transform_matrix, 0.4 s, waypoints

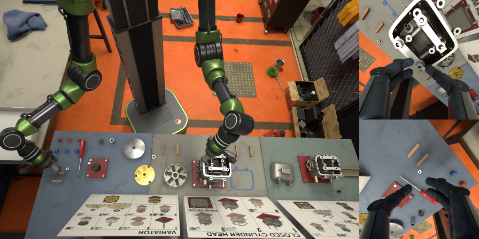R 324 -618 130, 0 0 -100, -94 -33 0, 25, tips 0 -22 145, 12 20 147, -12 20 147. L 632 -5 251, 0 0 -100, 22 -97 -1, 21, tips 0 20 146, 12 -19 147, -12 -18 146. Base. Camera 740 -253 1080, -34 23 -91, 48 88 4
right matrix: 0.329 -0.944 0.001 0.324 -0.944 -0.329 0.002 -0.618 -0.001 -0.001 -1.000 0.130; gripper: 0.025; thumb: 0.000 -0.022 0.145; index: 0.012 0.020 0.147; middle: -0.012 0.020 0.147
left matrix: 0.975 0.223 -0.004 0.632 0.223 -0.975 0.005 -0.005 -0.002 -0.006 -1.000 0.251; gripper: 0.021; thumb: 0.000 0.020 0.146; index: 0.012 -0.019 0.147; middle: -0.012 -0.018 0.146
base: 0.000 0.000 0.000

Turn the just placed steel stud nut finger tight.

right matrix: 0.329 -0.944 0.001 0.324 -0.944 -0.329 0.002 -0.618 -0.002 -0.001 -1.000 0.130; gripper: 0.026; thumb: 0.000 -0.022 0.146; index: 0.012 0.021 0.147; middle: -0.012 0.021 0.147
left matrix: 0.885 0.466 -0.009 0.628 0.466 -0.885 0.009 -0.006 -0.004 -0.012 -1.000 0.242; gripper: 0.022; index: 0.012 -0.020 0.147; middle: -0.012 -0.018 0.147
